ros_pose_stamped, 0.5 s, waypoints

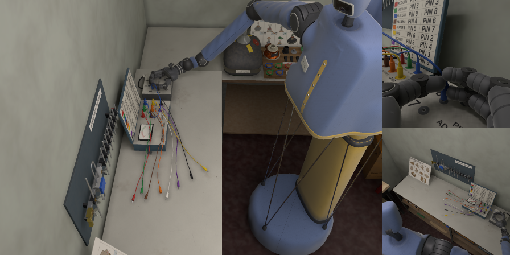R 751 -616 897, 91 41 -3, 41 -91 3, 0, tips 0 -12 159, 15 3 160, -15 11 161. Base. Camera 898 1048 2503, -14 -62 -77, -97 24 -2
pose: {position: {x: 0.7509, y: -0.6158, z: 0.8969}, orientation: {x: -0.697, y: -0.163, z: -0.685, w: 0.136}}
gripper: {position: 0.0000}
thumb: {thumb_x: 0.0000, thumb_y: -0.0124, thumb_z: 0.1595}
index: {index_x: 0.0152, index_y: 0.0034, index_z: 0.1604}
middle: {middle_x: -0.0152, middle_y: 0.0108, middle_z: 0.1606}
base: {forward: 0.0000, left: 0.0000, turn_left: 0.000}

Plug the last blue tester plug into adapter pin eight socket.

pose: {position: {x: 0.7504, y: -0.6160, z: 0.8821}, orientation: {x: -0.698, y: -0.163, z: -0.684, w: 0.135}}
thumb: {thumb_x: 0.0000, thumb_y: 0.0084, thumb_z: 0.1444}
index: {index_x: 0.0152, index_y: -0.0124, index_z: 0.1493}
middle: {middle_x: -0.0152, middle_y: -0.0076, middle_z: 0.1498}
